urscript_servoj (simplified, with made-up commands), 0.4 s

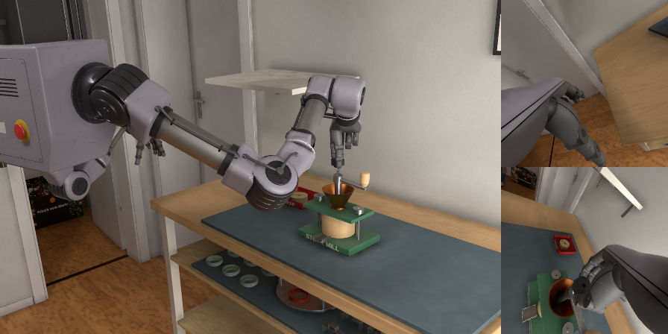R joints 26 50 101 67 -87 -17, 532 -461 243, -1 0 -100, 87 49 0, 27, tips 15 25 125, 22 68 125, 5 66 125, -12 43 55, -28 40 50. L joints 21 2 108 2 -92 1, 555 282 150, 0 0 -100, -100 0 0, 96, tips 15 12 123, 26 -105 124, 5 -106 125, -16 -106 122, -40 -102 103. Torso joints 524. Base. Camera -636 -1012 641, 77 55 -30, 57 -82 -5
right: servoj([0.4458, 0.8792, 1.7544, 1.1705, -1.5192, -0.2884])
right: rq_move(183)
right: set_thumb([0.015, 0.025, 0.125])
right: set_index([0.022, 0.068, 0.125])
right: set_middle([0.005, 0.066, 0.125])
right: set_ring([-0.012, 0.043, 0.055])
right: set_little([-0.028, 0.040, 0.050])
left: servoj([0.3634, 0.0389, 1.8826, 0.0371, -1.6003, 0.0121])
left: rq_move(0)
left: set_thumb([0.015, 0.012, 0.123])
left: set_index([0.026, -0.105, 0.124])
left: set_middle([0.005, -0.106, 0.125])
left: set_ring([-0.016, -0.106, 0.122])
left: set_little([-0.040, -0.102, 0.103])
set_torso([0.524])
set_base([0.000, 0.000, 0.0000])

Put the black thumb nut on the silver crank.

right: servoj([0.4391, 0.8770, 1.7536, 1.1674, -1.5119, -0.2893])
right: rq_move(222)
right: set_thumb([0.016, 0.037, 0.122])
right: set_index([0.021, 0.061, 0.124])
right: set_middle([0.005, 0.061, 0.124])
right: set_ring([-0.012, 0.043, 0.056])
set_base([0.000, 0.000, -0.0004])
